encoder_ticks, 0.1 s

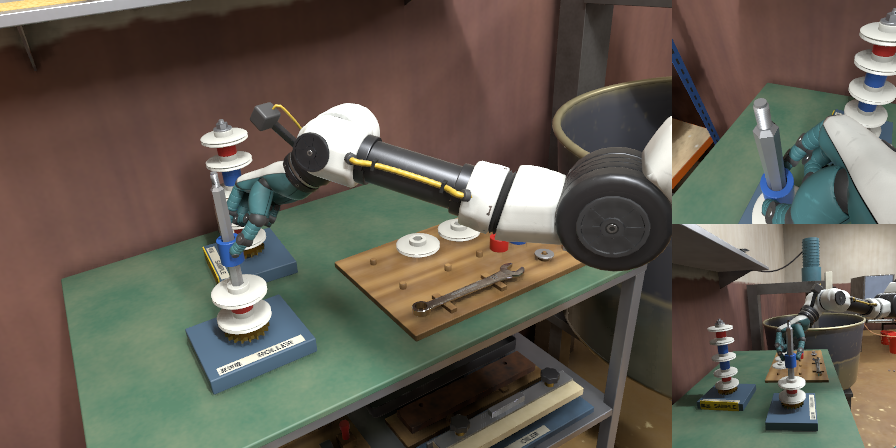R joints 41 -3 64 6 -52 44, 713 -149 184, 32 56 -77, 86 -50 0, 16, tips 16 26 124, 16 67 125, 6 45 63, -10 43 56, -22 42 51. Torso joints 412. Base. Camera 245 372 544, 44 -77 -46, -89 -45 -10
2509,2009,2775,2114,1452,2545,16,16,26,124,16,67,125,6,45,63,-10,43,56,-22,42,51,412,0,0,2048

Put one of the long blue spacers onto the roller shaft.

2501,2011,2723,2121,1514,2537,0,17,42,120,18,51,121,6,45,63,-10,42,57,-22,42,51,412,0,0,2048
